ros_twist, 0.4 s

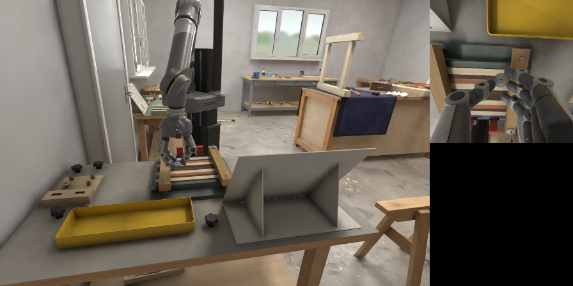R 448 427 975, 1 -2 -100, 80 -59 2, 22, tips 0 -25 176, 30 14 178, 0 21 178, -30 10 177. Base. Camera 908 1037 1353, -69 -62 -37, -68 73 3

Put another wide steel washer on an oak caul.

twist: {linear: {x: -0.162, y: 0.191, z: 0.020}, angular: {x: 0.01, y: 0.00, z: 0.02}}
gripper: {position: 0.007}
thumb: {thumb_x: 0.000, thumb_y: 0.000, thumb_z: 0.000}
index: {index_x: 0.000, index_y: 0.000, index_z: 0.000}
middle: {middle_x: 0.000, middle_y: 0.000, middle_z: 0.000}
ring: {ring_x: 0.000, ring_y: 0.000, ring_z: 0.000}
cmd_vel: {linear: {x: 0.000, y: 0.000}, angular: {z: 0.000}}
